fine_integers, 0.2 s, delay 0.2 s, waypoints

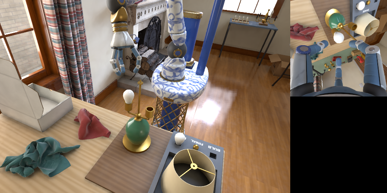R 471 -107 372, 25 29 -93, 64 67 38, 62, tips 0 -39 147, 33 20 146, -34 19 146. Base. Camera 1039 202 704, -76 -29 -58, -40 91 7
47118,-10723,37218,10939,27569,5511,6176,0,-3902,14670,3341,1973,14631,-3360,1943,14642,0,0,0

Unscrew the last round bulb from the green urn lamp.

47807,-10001,35114,10907,27551,5507,5168,0,-3324,14571,2680,1567,14531,-2700,1537,14542,84,37,0
